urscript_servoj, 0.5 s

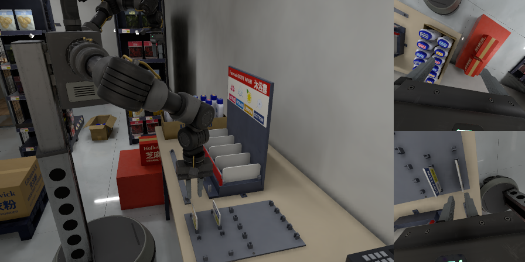R joints 83 86 -113 109 -62 -9 33, 313 -562 94, 0 1 -100, -98 21 0, 24. L joints -39 142 51 103 -78 36 145, 494 343 449, 0 0 -100, 0 100 0, 110. Torso joints 791. Base. Camera 25 -1207 607, 39 84 -38, 90 -43 -1
servoj([1.4473, 1.5045, -1.9644, 1.9027, -1.0773, -0.1619, 0.5710]) # right
rq_move(199) # right
servoj([-0.6840, 2.4796, 0.8879, 1.8005, -1.3609, 0.6295, 2.5377]) # left
rq_move(0) # left
set_torso([0.791])
set_base([0.000, 0.000, 0.0000])

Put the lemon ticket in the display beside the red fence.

servoj([1.4272, 1.5652, -1.9560, 1.8294, -1.0584, -0.1257, 0.4450]) # right
servoj([-0.6835, 2.4801, 0.8883, 1.8015, -1.3611, 0.6292, 2.5390]) # left
set_base([0.000, 0.000, 0.0004])
